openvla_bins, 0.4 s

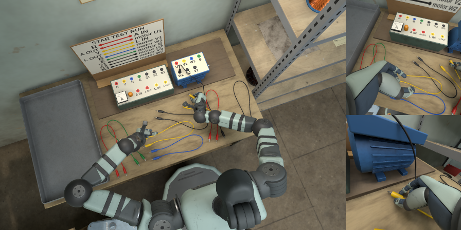R 112 -99 1501, -43 -13 89, 62 -76 18, 4, tips 14 28 104, 13 51 105, 6 37 56, -8 34 50. L -94 79 1274, 74 -2 67, 66 22 -72, 17, tips 12 -19 105, 13 -60 105, 6 -37 63, -9 -34 56. Base. Camera 2268, 0 -24 -97

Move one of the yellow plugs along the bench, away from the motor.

128 129 131 127 130 128 31 128 125 127 127 131 127 128 128 128 128 128 128 128 128 128 128 128 128 55 128 128 128 128 128 128 128 128 128 128 128 128 128 128 128
